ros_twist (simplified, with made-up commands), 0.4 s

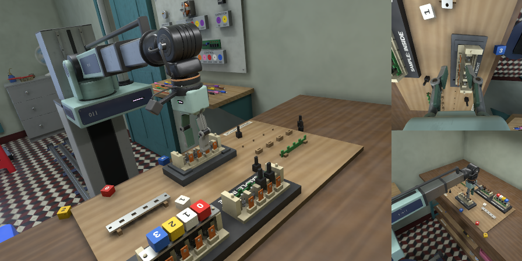R 746 -6 94, 0 0 -100, -99 -10 0, 40. Base. Camera 1196 -319 352, -76 53 -38, 62 77 -15

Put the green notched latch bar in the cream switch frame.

twist: {linear: {x: 0.098, y: 0.197, z: -0.009}, angular: {x: 0.00, y: 0.00, z: 1.26}}
gripper: {position: 0.065}
cmd_vel: {linear: {x: 0.000, y: 0.000}, angular: {z: 0.000}}
